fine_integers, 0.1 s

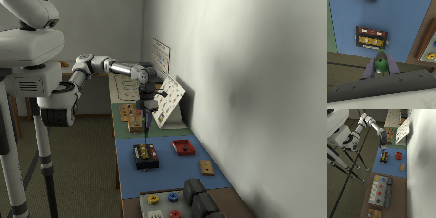R 586 105 233, 1 -1 -100, 48 -88 1, 31. Base. Camera 491 -907 709, 16 92 -37, 99 -14 7
58633,10457,23306,30362,7704,184,3116,0,0,0

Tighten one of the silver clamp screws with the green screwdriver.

58787,10418,23297,27537,14874,111,2170,-5,0,0
